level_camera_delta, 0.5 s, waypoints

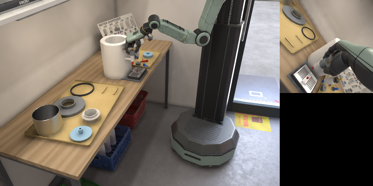R -75 671 1531, -9 96 25, -99 -12 7, 14, tips 7 34 148, 30 80 151, 8 54 84, -13 50 75. Base. Camera 1683, -2 55 83, 100 4 0

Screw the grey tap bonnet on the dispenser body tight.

R500499500500500500509t511492500i491505499m500500499r500499500 B500500500
